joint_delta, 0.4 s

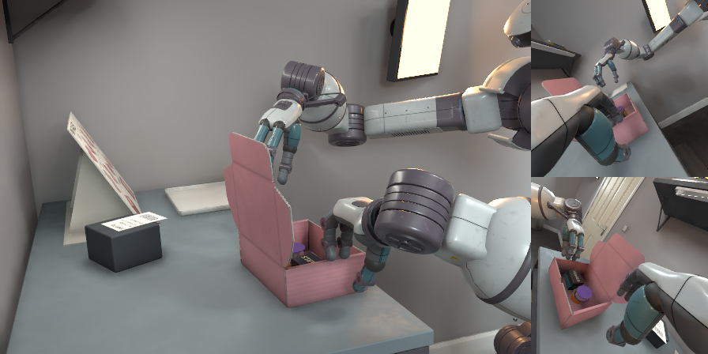R joints 113 42 -61 107 72 -58 12, 796 -14 1020, 25 20 -95, 60 74 32, 68, tips 21 13 154, 30 102 154, 6 102 155. L joints 79 52 -22 90 117 -81 -57, 743 305 930, 8 -45 -89, -15 88 -46, 50, tips 22 -23 153, 30 -93 155, 6 -93 155. Torso joints 291. Base. Camera 1027 1145 1283, -18 -96 -22, -98 19 -5

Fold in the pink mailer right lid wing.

R470456561359783493049501t500500500i500500500m500500500 L502499491500487497499485t499500500i500511499m500500501 B500500500
